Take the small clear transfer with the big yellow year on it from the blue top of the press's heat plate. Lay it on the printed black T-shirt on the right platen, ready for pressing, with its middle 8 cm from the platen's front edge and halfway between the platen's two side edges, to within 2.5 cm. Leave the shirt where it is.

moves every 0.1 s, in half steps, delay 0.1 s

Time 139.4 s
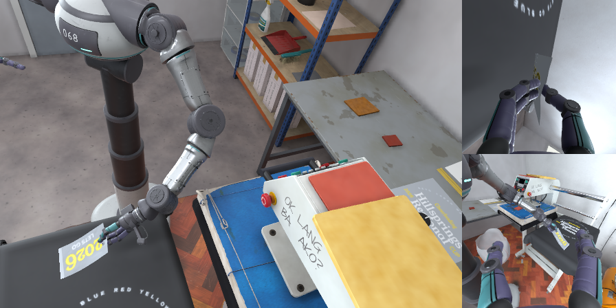C549 R382634403588520456460481411083t500450596i508549597m492549597e328599468 L449695333424546454461411477000t500506596i508496596m492496596e502648396

L510530506e488512503
L507526505
L505522504
L503520505
L504518502
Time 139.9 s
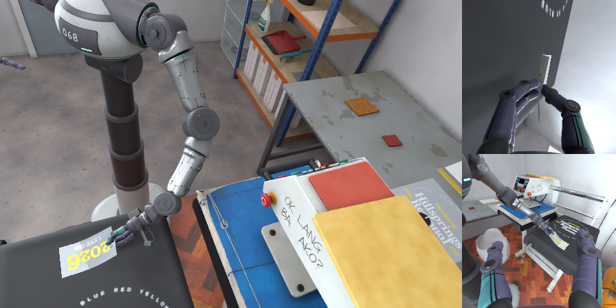C549 R382634403588520456459481411083t500450596i508549597m492549597e328599468 L451703335423545454461411477000t500506596i508496596m492496596e499652397

L503516501
L503510501
hold
hold
hold
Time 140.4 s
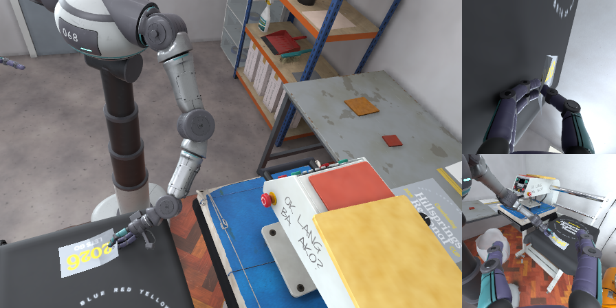C549 R382634403588520456459481411083t500450596i508549597m492549597e328599468 L452707335423545454461411477000t500506596i508496596m492496596e496653397

hold
L500496500t500503500i500495501m500495501e508490493
L501490502t500506500i500490501m500490501
L504488502t500509500i500487501m500486501
L505488504t500511500i500488500m500488500
L510488506t500512500i500489500m500489500
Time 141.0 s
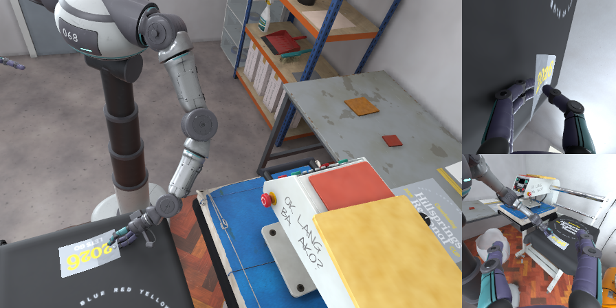C549 R382634403588520456459481411083t500450596i508549597m492549597e328599468 L452705335424545454461411477011t500511596i508489597m492489597e499651397

L517488509t500512500i500489500m500488500
L523486512t500509500i500491500e530480504
L528482516502500499500
L535474521503496494500
L540464525506490490500
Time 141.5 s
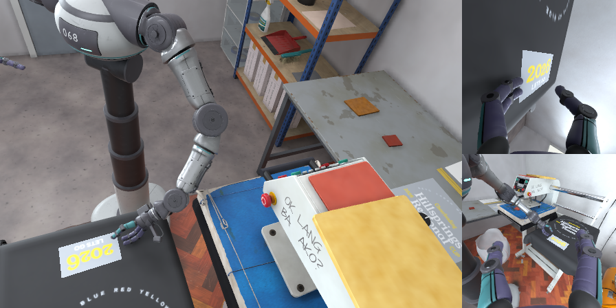C549 R382634403588520456459481411083t500450596i508549597m492549597e328599468 L458701339424547454460412476041t500526596i508475597m492474597e509645399

L540450525509486488500
L536442523509486488500
L527442519509488488500
L517448513509490488500
L509462508508490491500
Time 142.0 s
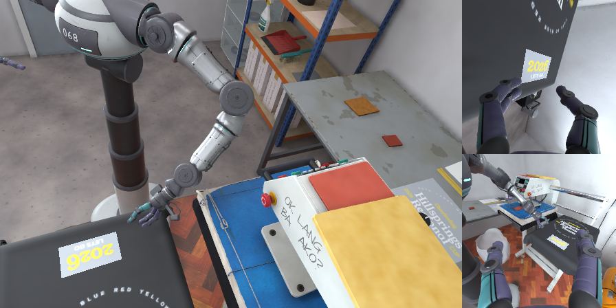C549 R382634403588520456459481411083t500450596i508549597m492549597e328599468 L467689345435558450454418465042t500527596i508474597m492474597e520629401

L506478503506492494500
L504488502504494495500
L502490503504494495500
L503492501504496495500
L503496501502498496500
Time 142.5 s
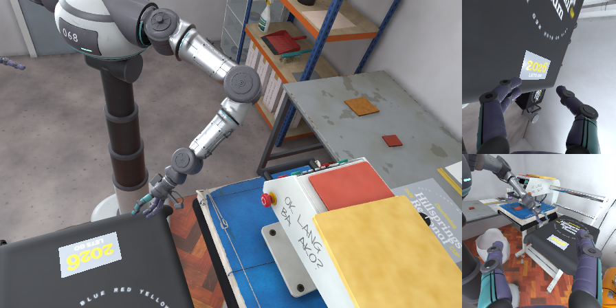C549 R382634403588520456460481411083t500450596i508549597m492549597e328599468 L469682346443565449452424456042t500527596i508474597m492474597e522617398

hold
hold
hold
hold
hold
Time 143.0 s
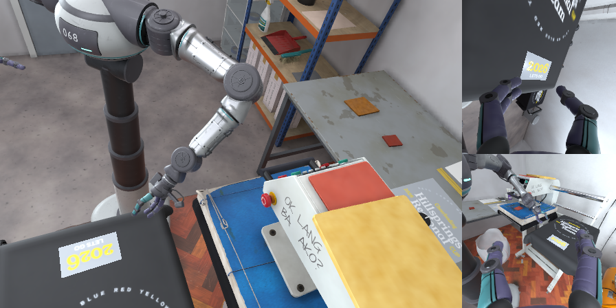C549 R382634403588520456459481411083t500450596i508549597m492549597e328599468 L469682346445566449451425456042t500527596i508474597m492474597e522616398

hold
hold
hold
hold
hold
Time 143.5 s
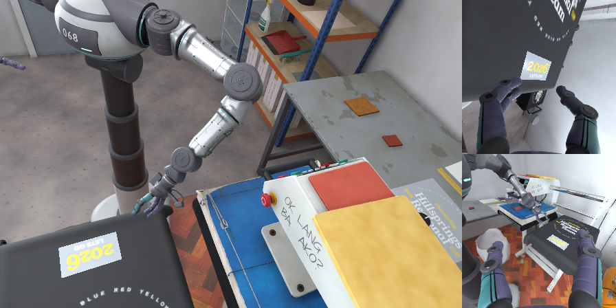C549 R382634403588520456459481411083t500450596i508549597m492549597e328599468 L469682346445566449451425456042t500527596i508474597m492474597e522616398

done
